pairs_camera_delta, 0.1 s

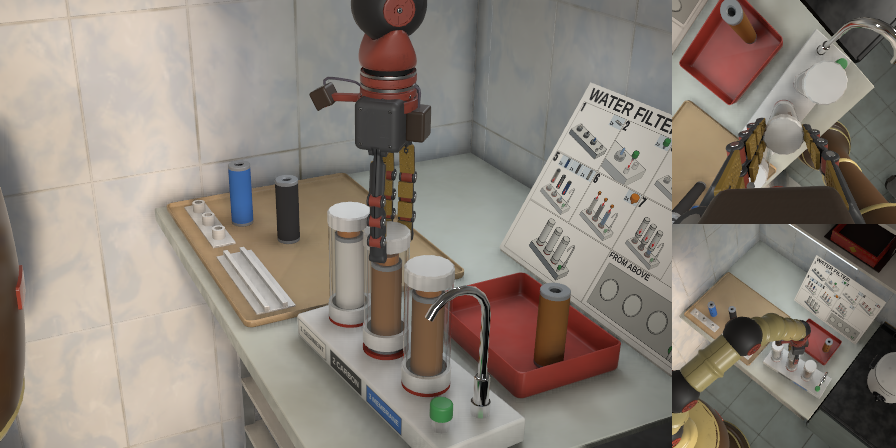R 62 13 1092, 2 91 42, -35 40 -84, 55. Base. Camera 1471, -1 -91 -42

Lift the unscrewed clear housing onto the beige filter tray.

position x=+0 y=+0 z=+0 rotation rx=-0.4 ry=-25.5 rz=-11.8 grip=-10 | base forward=+0 left=+0 turn_left=+0.0
